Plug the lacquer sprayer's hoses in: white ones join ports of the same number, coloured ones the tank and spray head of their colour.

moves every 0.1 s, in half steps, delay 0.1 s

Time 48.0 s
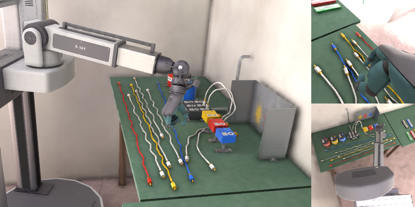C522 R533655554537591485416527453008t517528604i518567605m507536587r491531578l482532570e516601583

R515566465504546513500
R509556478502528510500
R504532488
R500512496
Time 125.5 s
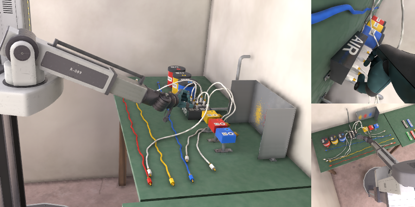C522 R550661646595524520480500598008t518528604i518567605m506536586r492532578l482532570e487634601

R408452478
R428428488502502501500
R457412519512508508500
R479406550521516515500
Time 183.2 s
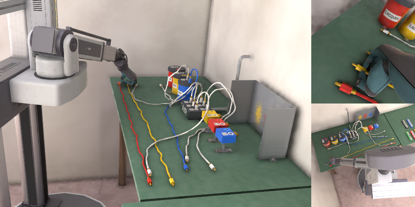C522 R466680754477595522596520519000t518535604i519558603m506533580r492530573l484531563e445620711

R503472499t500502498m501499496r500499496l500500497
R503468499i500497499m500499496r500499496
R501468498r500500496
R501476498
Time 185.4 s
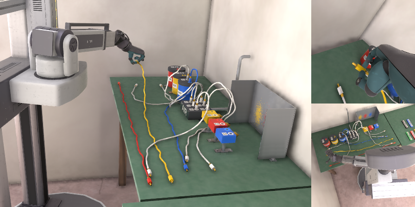C522 R485642752523596516581472552000t518536605i521557603m507532571r492529564l483531557e446598703

R577454485478476446500
R581462482474476449500i503488492
R581472478471478452500
R584478475469480451500
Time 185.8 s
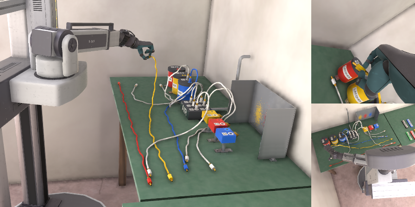C522 R503633748555583505556459572000t519536605i519557603m507532570r492529564l483531557e453598700

R584486475466482452500
R585490473463484454500
R590494469460486455500
R592494464459486457500
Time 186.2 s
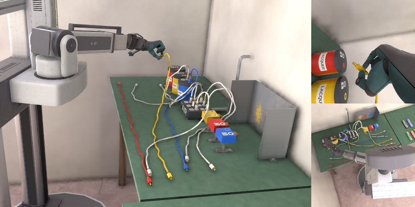C522 R523630742580559494532466589000t519536605i519557603m507532570r492529564l483531557e464602697

R595494458458488459500
R596500452457490461500i502489493m500500499
R582522449459492470500t500515489i503488493
R560542452463492479500t500513490i502490494
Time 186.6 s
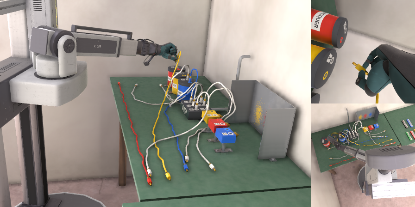C522 R543631732594531487517490598000t519536605i520557603m507532570r492529564l483531557e478608691

R542550470477496488500t499508494i501494497l501500500
R532548485489498495500t499506494i501495497
R518530496
R506510496t499508493i501493496
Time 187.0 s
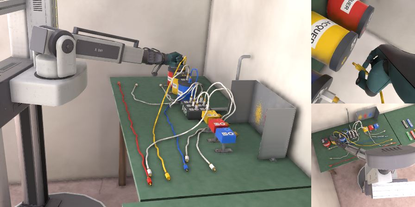C522 R550640729596524486514500599000t518537604i519557603m507532569r493529564l483531556e484617689

Rt499507494i501494497
Rt499505495i501495498
hold
hold
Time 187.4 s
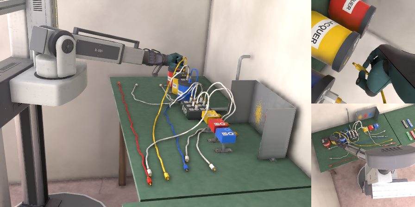C522 R550640729596524486514500599000t518537604i519558603m507532569r493529564l483531556e484617689

hold
hold
hold
R503510495
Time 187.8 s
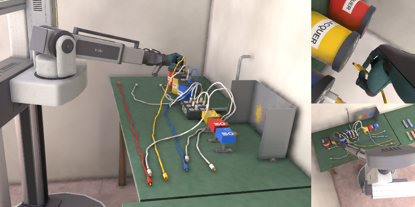C522 R550640729596524486514500599000t518537604i519558603m507532569r493529564l483531556e484617689

R505520491
R504520493
R502512496
R501508498
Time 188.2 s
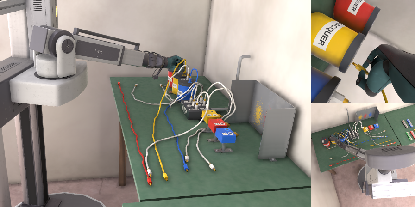C522 R550643728596524486514500599000t518537604i519558603m507532569r493529564l483531556e484620688

R500508500
R499506502
R498506504
hold
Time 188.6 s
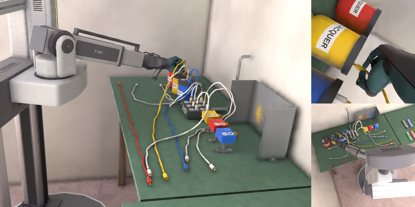C522 R550645728596524486515500599000t517537604i519558604m507532569r493529564l483531556e484621689

Rt500507494i501493496
Rt501509493i502491495
Rt501510492i502490494
Rt502515488i503486490m500500501l500500502
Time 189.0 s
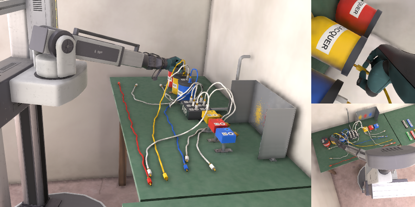C522 R550645728596524486515500599000t517537604i520558604m507532569r493529564l483531556e484621689

R503504499t504524480i505478482m500500502r499501500
R503504499t505528473i507474475
R504508497t506529472i507474474r499500499l501500501
R504512497t506531470i507473473m500500499l501500500
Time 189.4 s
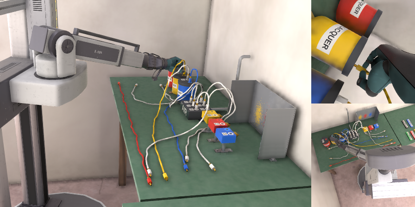C522 R550645728596524486514500599000t517537604i519557603m507532571r492529565l483531557e484622689

R504516496r500500498
R505516494
R505518494
R504520496t507529472i508472471
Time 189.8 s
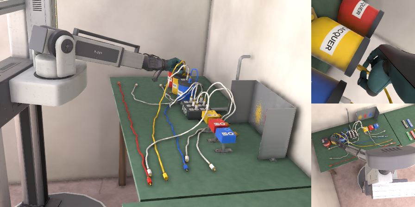C522 R550647728596524486514500599000t515539604i519559603m507532570r492529564l483531557e484623688

R506522496
R506522496
R504516496
hold
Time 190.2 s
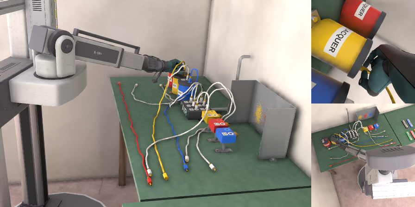C522 R550649728596524486514499599000t513540603i519560603m507532570r492529564l483531557e485624689

hold
R504506497t509527476i507471474
R502498496t509524480i507474478m500500499r500500498l501500499
R502490496t508520484i506476483m500499498r500499497l500500498
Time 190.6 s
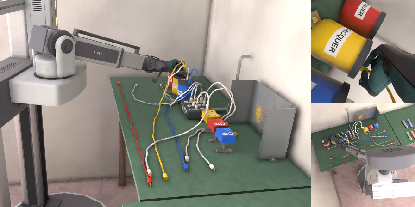C522 R550648728596525486514500599000t513540604i519560603m507532570r492529564l483531556e484624689

R504480497t506516487i504479486
R507476499t504513490i503484490m500499498r500499497l501500498
R508472497t501509493i502489494
R507476495t498507495i500494497r499500499l501500500
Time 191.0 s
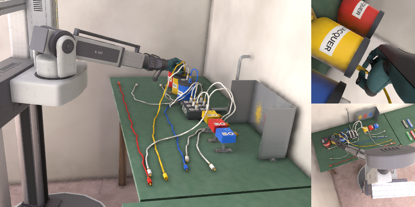C522 R550646729596524486514500599000t520537605i520557603m507531568r493528561l483531554e484621689

Rt498506496m500501501r499501501l500501502
Rt500503498i501496499m500501502
Rm500501503r500501502l501500504
Rm500501505r500501502l501500505
Rm500501507r500501505l501500507
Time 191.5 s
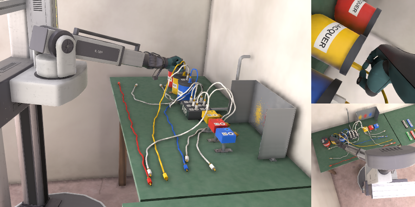C522 R550644729596524486514500599000t518538603i520555603m507532570r492529563l483531556e484620689

Rm500501508r499501506l501500507
R506502496t500504498m500501507r499501505l500501506
R506504496m500501505r499500503l500501505
R507506495m500501503r500500502
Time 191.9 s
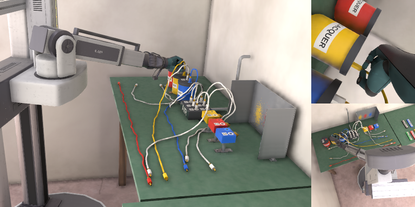C522 R550644729596524486514500599000t517538603i520555603m507533579r492530571l483531563e485621689

R508510493m500501502
R509512491
R511514492
hold
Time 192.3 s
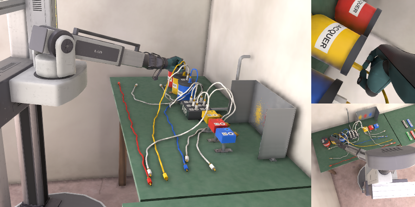C522 R550645728596524486514500599000t517539603i520556603m507534581r492530573l482531565e485621689

R510514494
hold
hold
R504508496t501502499i500497499m500500501r500500501l500500502
R502500496500500500500t501497500i500502501m499501503r500501502l500501502
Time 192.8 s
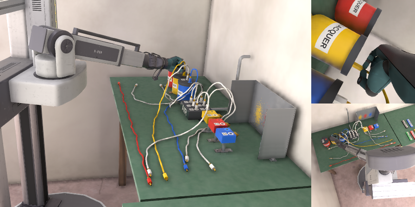C522 R550645728596525486514499599000t517539603i519556602m507534581r492530574l482531566e485621689

Rt501492502i499508502r500501503l500501502
R497498496t500490503i498510503m500501503r500501503l500501502
R472494502t500490503i498510502m500501503l500501502
R441486506t500495500l500500503
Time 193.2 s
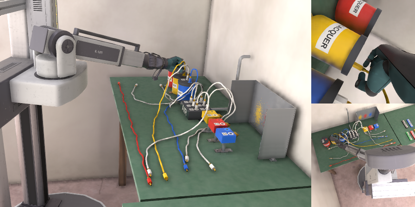C522 R548644729596525486514499599006t517530605i518566605m506536585r492531577l482532568e482620689

R419470509t500499499i500502500
R416450511502500501500i500499500
R437424513511504505500i500499500
R470412514521508511500
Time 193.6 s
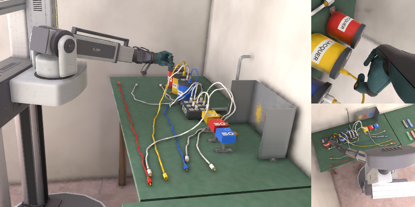C522 R531633731595527486516496599008t517528604i518567605m506536586r492531578l482532570e468611690

R509454522535516524500
R532508534547524540500
R533538537551528546500
R520548530551528546500
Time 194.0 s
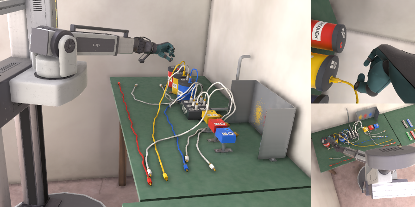C522 R535632738582554484535473590008t517528604i518567605m506536586r492531578l482532570e472605698

R503548524551530546500
R493548519550530548500
R481546515549530549500
R476542512545532548500
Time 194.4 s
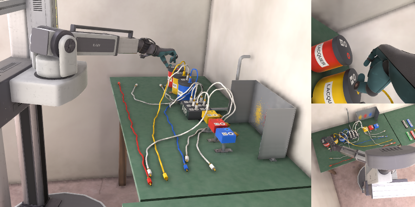C522 R532644743555584495566461565008t517528604i518567605m506536586r492531578l482532570e476606704

R469538509545534549500
R462538505542534550500
R459538502540536549500
R460544504539538551500
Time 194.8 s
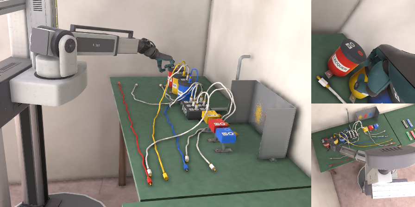C522 R522654746522597514591475533008t517528604i518567605m506536586r492531578l482532570e475607705

R467554508535538551500
R478562512528538546500
R489560512518528536500
R497550510509516522500
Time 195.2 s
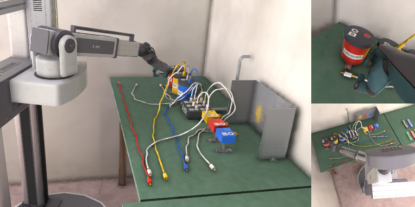C522 R516666749496594533600503504008t517528604i518567605m506536586r492531578l482532570e478613707

R500528504
hold
R501498498500500500500
hold
hold
